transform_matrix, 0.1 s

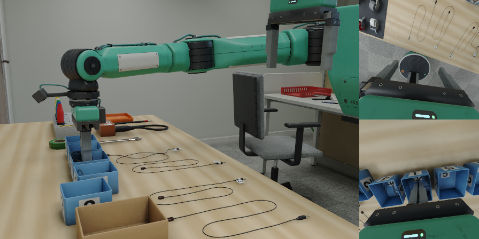R 810 -315 850, 0 0 -100, -15 -99 -1, 3. L 501 5 1071, 0 0 -100, 0 -100 0, 110. Camera 1014 397 1082, -53 -82 -20, -84 54 1
right matrix: 0.988 -0.155 0.003 0.810 -0.155 -0.988 0.005 -0.315 0.003 -0.005 -1.000 0.850; gripper: 0.003
left matrix: 1.000 0.000 -0.002 0.501 0.000 -1.000 0.001 0.005 -0.002 -0.001 -1.000 1.071; gripper: 0.110

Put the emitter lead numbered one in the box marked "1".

right matrix: 0.988 -0.154 0.004 0.803 -0.154 -0.988 0.006 -0.313 0.003 -0.007 -1.000 0.834; gripper: 0.006
left matrix: 1.000 0.000 -0.001 0.501 0.000 -1.000 0.001 0.005 -0.001 -0.001 -1.000 1.071
